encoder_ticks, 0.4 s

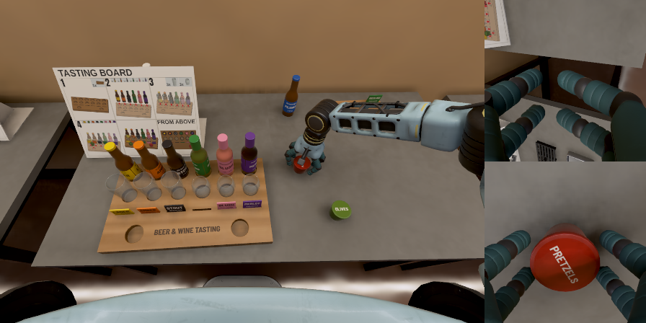R joints 85 35 -118 81 91 -59 -14, 508 -202 856, 0 0 -100, 49 87 0, 57, tips 19 -37 131, 19 37 131, -19 36 131, -19 -36 131. L joints 67 136 -83 123 105 -51 -16, 274 542 1054, 39 0 -92, -92 0 -39, 12, tips 19 1 128, 19 -27 131, -19 -27 131, -19 0 125. Torso joints 780. Base. Head 0 57. Camera 122 1 1467, 54 0 -84, 0 -100 0
3017,2445,702,2965,3087,1382,1887,57,19,-37,131,19,37,131,-19,36,131,-19,-36,131,2813,3598,1098,3451,3245,1471,1864,12,19,1,128,19,-27,131,-19,-27,131,-19,0,125,780,0,0,2048,2049,2699

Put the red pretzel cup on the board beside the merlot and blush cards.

3013,2444,701,2963,3083,1387,1887,43,19,-29,131,19,29,131,-19,29,131,-19,-28,131,2813,3598,1098,3451,3245,1471,1863,13,18,2,128,19,-27,131,-19,-27,131,-19,0,125,780,0,0,2048,2050,2699
